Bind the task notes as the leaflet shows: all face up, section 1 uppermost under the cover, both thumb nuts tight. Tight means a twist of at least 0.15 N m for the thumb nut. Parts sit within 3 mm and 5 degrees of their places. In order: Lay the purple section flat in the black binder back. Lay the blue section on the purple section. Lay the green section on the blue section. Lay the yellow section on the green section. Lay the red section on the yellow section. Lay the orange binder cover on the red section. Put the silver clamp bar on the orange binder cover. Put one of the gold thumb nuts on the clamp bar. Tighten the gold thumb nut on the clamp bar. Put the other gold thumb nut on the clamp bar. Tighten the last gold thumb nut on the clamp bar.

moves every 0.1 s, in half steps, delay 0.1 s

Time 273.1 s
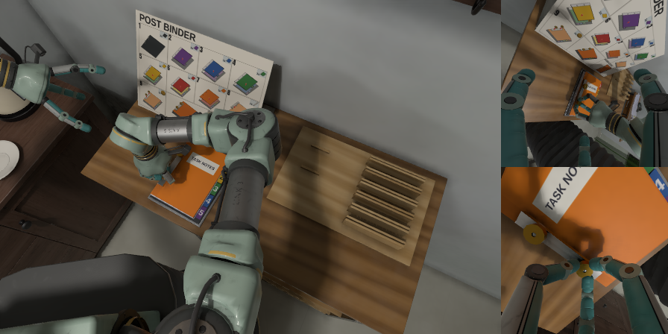C567 R433703331501600499467500406017t500484645i516507645m489512645e500627316 L394657364570571512557435550142t500582647i571459647m429459647e328618290

hold
Rt500519489i473492484m518479484
Ri473493484m516478485
hold
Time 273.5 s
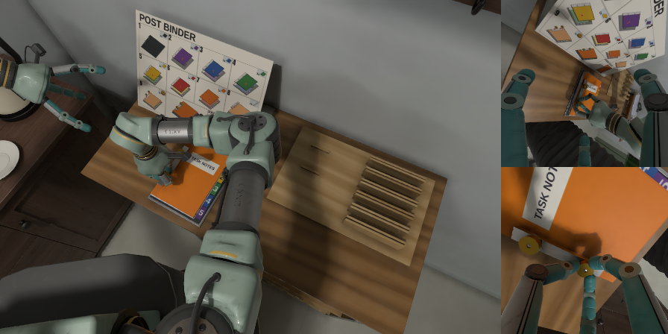C567 R433703331501600499448500414018t500484645i517505645m491514645e500629316 L394657364570571512557435550142t500582647i571459647m429459647e328618290

Ri472494484m516477485
Rt500515493i480492489m515485489
Rt500505498i492498497m504494497
Rt500499500i500501500m499500500
Rt500498500i501502500m498501500
R502496496t500497500i502502500m497501500
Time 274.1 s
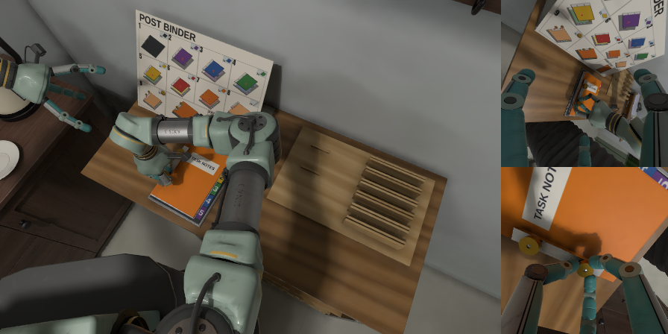C567 R433703331501600499448500415020t500482646i518505645m491515645e500629316 L394657364570571512557435550142t500582647i571459647m429459647e328618290

Rt500497500i503502500m497501500
Rt500490500i507506501m488503501
Ri506507501m488500501
Rm490499501
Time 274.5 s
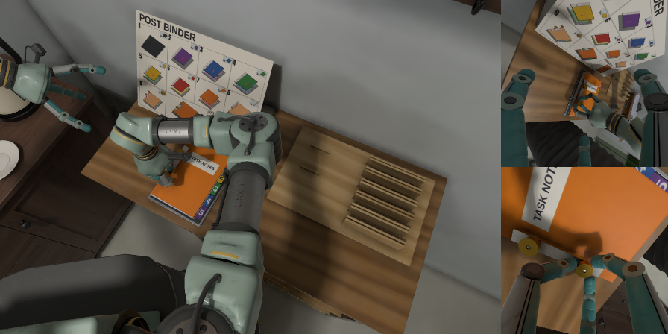C567 R433703331501600499448500415030t500477646i521508645m485517646e500629316 L394657364570571512557435550142t500582647i571459647m429459647e328618290

Rt500498501i502504501m494498501
hold
Rm498499500
hold
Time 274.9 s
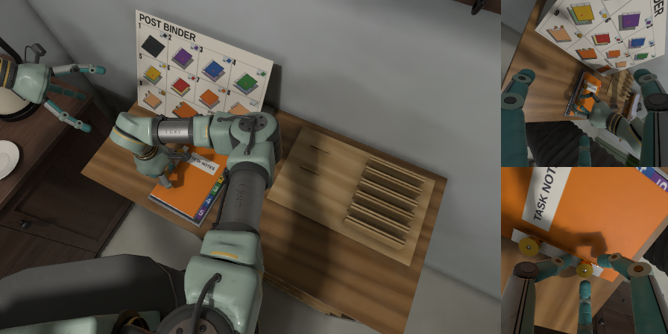C567 R433703331501600499448500415043t500471647i526515647m474515647e500629316 L394657364570571512557435550142t500582647i571459647m429459647e328618290

hold
Rt500499500
hold
R502496498
R502490498
R502480498
R500458498
R499434494
R493406485
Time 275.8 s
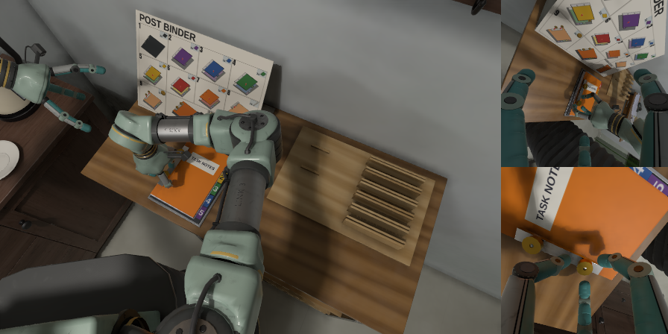C567 R433701331501600499448500415044t500470647i526515647m474515647e500628316 L394657364570571512557435550142t500582647i571459647m429459647e328618290

R489384475
R483370466
R480372460
R483404466
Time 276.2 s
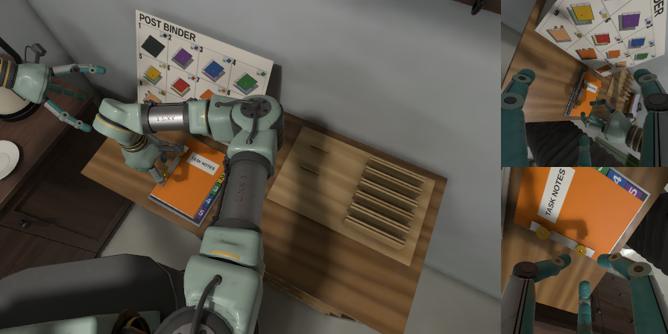C567 R432685328501600499447500415044t500470647i526515647m474515647e501618319 L394657364570571512557435550142t500582647i571459647m429459647e328618290

R490444477500500498500
hold
R500492496
hold
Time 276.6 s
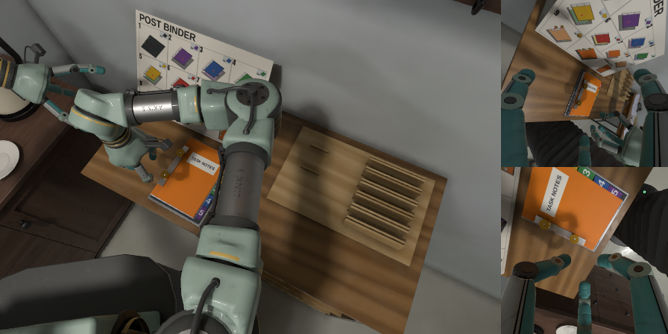C567 R430673324501600500447500415044t500470647i526515647m474515647e499611320 L394657364570571512557435550142t500582647i571459647m429459647e328618290

hold
hold
hold
hold
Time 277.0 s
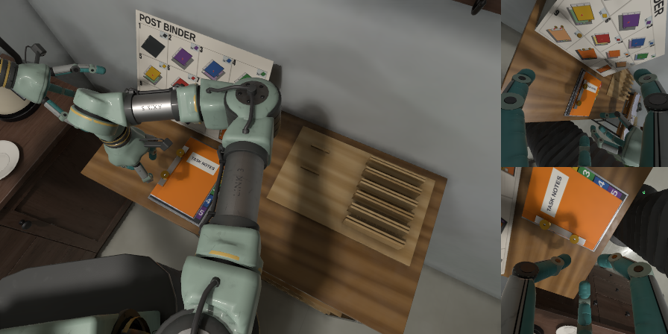C567 R430673324501600500447500415044t500470647i526515647m474515647e499611320 L394657364570571512557435550142t500582647i571459647m429459647e328618290

hold
hold
hold
hold
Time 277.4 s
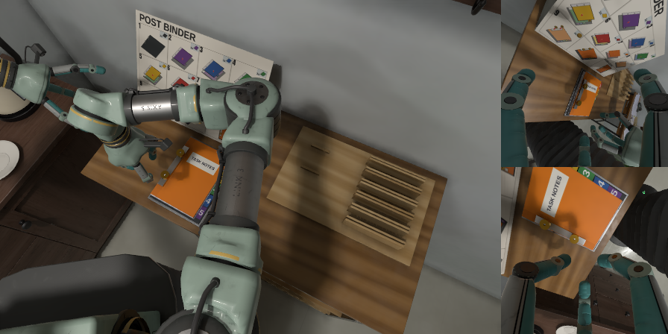C567 R430673324501600500448500415044t500470647i526515647m474515647e499611320 L394657364570571512557435550142t500582647i571459647m429459647e328618290

done
